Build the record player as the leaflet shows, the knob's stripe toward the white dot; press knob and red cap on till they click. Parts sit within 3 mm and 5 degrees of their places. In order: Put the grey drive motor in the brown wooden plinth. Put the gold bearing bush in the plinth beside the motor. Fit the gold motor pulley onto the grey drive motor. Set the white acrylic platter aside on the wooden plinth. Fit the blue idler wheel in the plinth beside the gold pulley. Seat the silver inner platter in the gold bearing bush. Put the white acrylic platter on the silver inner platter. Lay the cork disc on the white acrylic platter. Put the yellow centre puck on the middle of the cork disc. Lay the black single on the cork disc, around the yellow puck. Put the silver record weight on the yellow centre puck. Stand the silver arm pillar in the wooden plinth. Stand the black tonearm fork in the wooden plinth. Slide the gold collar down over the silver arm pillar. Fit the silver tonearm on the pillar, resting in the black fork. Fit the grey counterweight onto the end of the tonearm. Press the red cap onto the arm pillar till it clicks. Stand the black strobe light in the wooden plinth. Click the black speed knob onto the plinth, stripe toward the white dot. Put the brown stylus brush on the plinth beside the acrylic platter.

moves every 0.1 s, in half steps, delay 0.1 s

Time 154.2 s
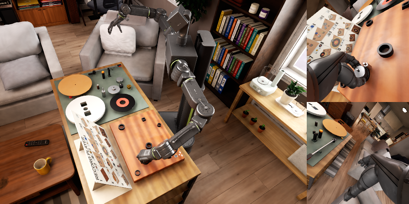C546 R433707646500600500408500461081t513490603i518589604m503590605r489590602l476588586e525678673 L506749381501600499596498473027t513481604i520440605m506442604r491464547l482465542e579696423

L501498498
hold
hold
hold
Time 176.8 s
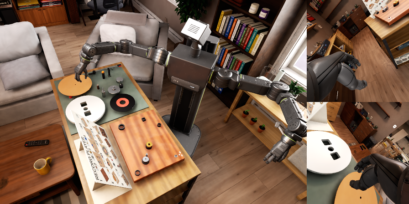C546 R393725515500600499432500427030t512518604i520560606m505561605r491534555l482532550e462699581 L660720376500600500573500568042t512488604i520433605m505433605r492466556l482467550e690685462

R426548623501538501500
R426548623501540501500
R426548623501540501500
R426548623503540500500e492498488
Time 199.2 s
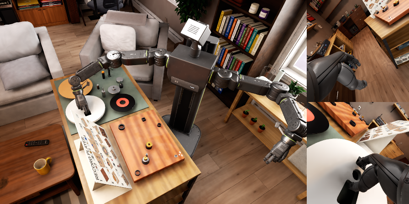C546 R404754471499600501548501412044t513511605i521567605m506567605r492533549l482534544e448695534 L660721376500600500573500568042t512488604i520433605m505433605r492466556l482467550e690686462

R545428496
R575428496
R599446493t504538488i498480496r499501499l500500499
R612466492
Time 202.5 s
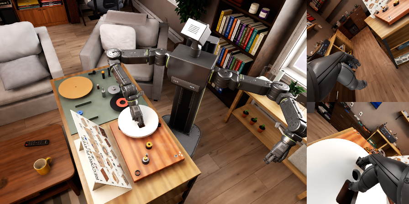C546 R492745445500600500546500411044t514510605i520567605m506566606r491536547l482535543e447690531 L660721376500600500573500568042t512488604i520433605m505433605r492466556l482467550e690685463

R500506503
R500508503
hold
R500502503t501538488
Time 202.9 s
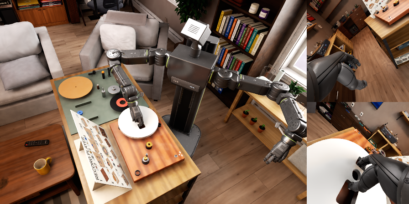C546 R492747445499600500547500412044t514510605i520567605m506566606r491536547l482535543e447691531 L660721376500600500573500568042t512488604i520433605m505433605r492466556l482467550e690685463

R500498503
hold
hold
R500494503
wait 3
R500494503
hold
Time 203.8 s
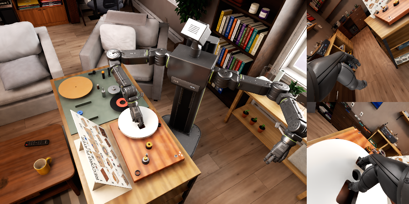C546 R492747445499600500547500412044t513510605i520566605m506566606r491536547l482535543e447691531 L660721376500600500573500568042t512488604i520433605m505433605r492466556l482467550e690685462

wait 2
R500498503t501528494i499486498m499486496
Rt500508499i500496499m500496499
Rt500499500i500501500m500501500
Rt500499500i500501500m500501500
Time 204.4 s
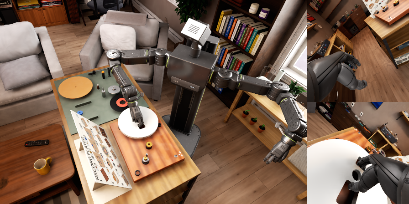C546 R492747445499600500547500412045t513509605i520567605m506567606r491536547l482535543e448691531 L660721376500600500573500568042t512488604i520433605m505433605r492466556l482467550e690685463

Rt500499500i500502500m500502500
R500500503t500499500i500502500m500502500
Rt500494499i500506500m500506500r500500501l500500501
Rt500491499i500510500m500510499r500499503l500499503
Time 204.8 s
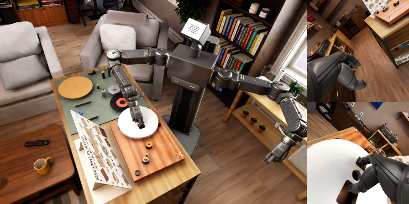C546 R492747445499600500547500412050t513507605i520569605m506570606r491536547l482535543e447691531 L661721376500600500573500568042t512488604i520433605m505433605r492466556l482467550e690685462

Rt500493500i500509500l501497504
Ri499504500m499504500r500499505l500499503
R500494503t500500501i499500500l500500502
R500476503t500501500i500499500r500500503l500500501
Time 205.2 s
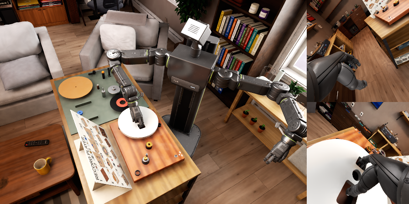C546 R492747445499600500547500412068t513499604i520579605m505579605r491534552l482533546e447691531 L660721376500600500573500568042t512488604i520433605m505433605r492466556l482467550e690685462

R494458505500502500500m500499500l501500501
R474450522500512500500t500501500r500500502l501500501
R452456542500522500500l500500501
R425468566500534500500l500500501
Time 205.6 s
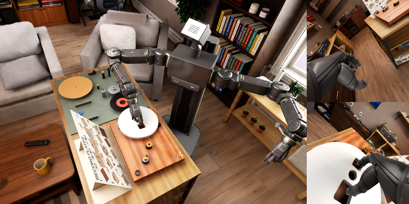C546 R490742447499600500544500410066t513500604i520578605m505578605r492534554l482533548e447690533 L661721376500600500573500568042t512488604i520433605m505433605r492466556l482467550e690685462

R409480581500542500500l500500501
R399488591500546500500r500499501l500500501
R396492593500548500500
R393492593500548500500l501500501
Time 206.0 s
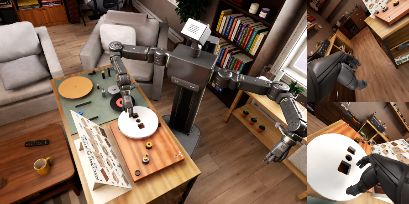C546 R476738459499600499522500403066t513500605i520578605m505578605r492534555l482533549e448689550 L660721376500600500573500568042t512488604i520433605m505433605r492466556l482467550e690685462

R393492593501548499500
R391492595501548499500
R393492596503548500500e547502595
R393492596501550501500e549506586 Le500506497
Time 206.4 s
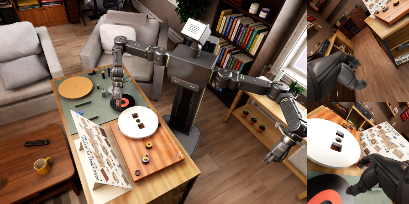C546 R458737474500600500496500400066t513500605i520578605m505578605r492533556l482533550e455689570 L660721376500600500573500568042t512488604i520433605m505433605r492466556l482467550e690685462

R394492595501550501500e551508576
R393492593500550500500e547506566
R393492593500548500500e543504556
R394494595500548500500e539504545
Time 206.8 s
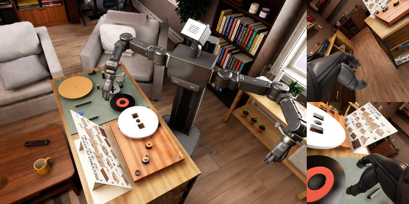C546 R441735489500600500468500405066t513500605i520578605m505578605r492533556l482533550e463689583 L660721376500600500573500568042t512488604i520433605m505433605r492466556l482467550e690686462

R394494595501548501500e535500541
R394492595501550501500e530500532
R393492593501550501500e523500525
R393492593501550501500e515502513
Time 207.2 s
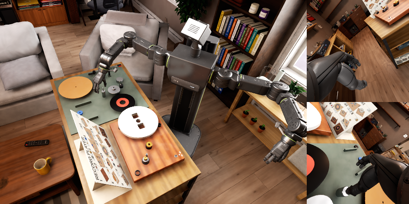C546 R424734504500600500444500417066t513500605i520578605m505578605r492533556l482533550e469690590 L660721376500600500573500568042t512488604i520433605m505433605r492466556l482467550e690685462

R397492589501548501500e511500512
R413494574501548501500e505498506
R434502558501542501500e500496500
R446520547501530501500e499498499
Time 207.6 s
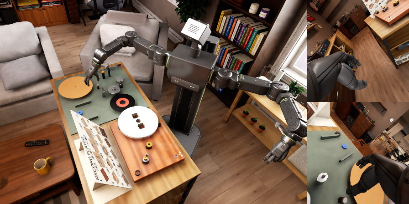C546 R408733518500600500424500435066t513500605i520578605m505578605r492533556l482533550e471690592 L660721376500600500573500568042t512488604i520433605m505433605r492466556l482467550e690686462

R455540539e496500496
R468554530e496504496
R481554518
R491538508
